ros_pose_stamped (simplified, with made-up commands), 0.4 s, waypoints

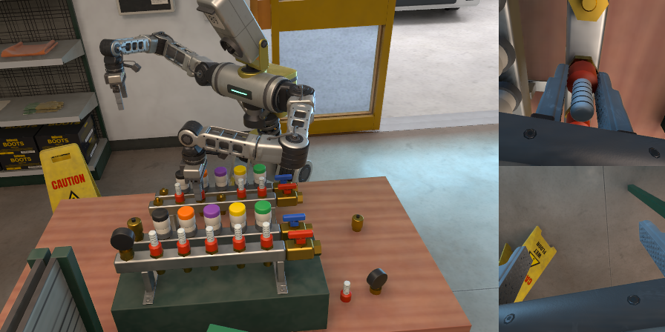R 321 -440 1098, 0 0 -100, 65 76 0, 110. L 453 136 987, 0 0 -100, 80 60 0, 28. Base. Camera 1108 990 1759, -61 -58 -54, -67 74 -5
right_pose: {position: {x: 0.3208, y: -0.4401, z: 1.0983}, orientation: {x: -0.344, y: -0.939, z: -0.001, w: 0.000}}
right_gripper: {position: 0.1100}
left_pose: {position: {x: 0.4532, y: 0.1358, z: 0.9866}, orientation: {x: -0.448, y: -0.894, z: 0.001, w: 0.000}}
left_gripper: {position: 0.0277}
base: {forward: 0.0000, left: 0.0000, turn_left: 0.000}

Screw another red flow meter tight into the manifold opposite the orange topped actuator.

right_pose: {position: {x: 0.3207, y: -0.4399, z: 1.0984}, orientation: {x: -0.344, y: -0.939, z: -0.001, w: 0.000}}
left_pose: {position: {x: 0.4527, y: 0.1367, z: 0.9866}, orientation: {x: -0.447, y: -0.894, z: 0.001, w: 0.000}}
left_gripper: {position: 0.0427}
base: {forward: 0.0000, left: 0.0001, turn_left: 0.000}
